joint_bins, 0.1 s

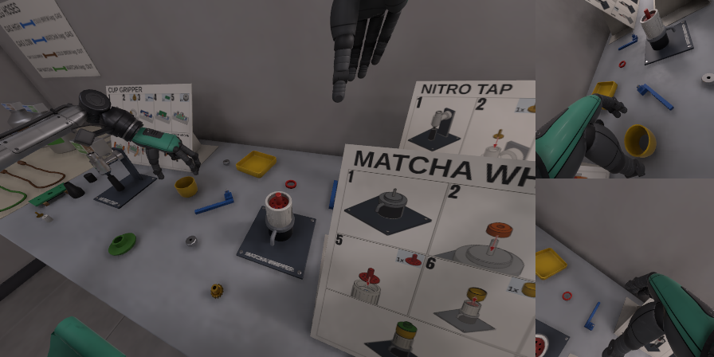R joints 122 11 -65 87 -111 109 -112, 513 45 1131, 0 0 -100, 100 0 0, 96, tips 15 -12 123, 21 106 124, 4 106 125, -13 107 122, -28 104 102. L joints 106 92 -85 91 123 -78 -62, 466 449 909, 1 0 -100, -51 86 -1, 84, tips 15 3 125, 24 -96 126, 6 -96 125, -10 -41 66, -21 -39 59. Torso joints 154. Base. Head 22 27. Camera 193 34 1202, 69 33 -64, 36 -93 -9

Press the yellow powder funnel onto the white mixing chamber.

128 128 128 128 128 128 128 255 128 128 128 128 128 128 128 128 128 128 128 128 128 128 128 125 128 126 127 129 132 125 204 128 128 128 128 128 128 128 128 128 128 128 128 128 128 128 128 128 128 128 128 128
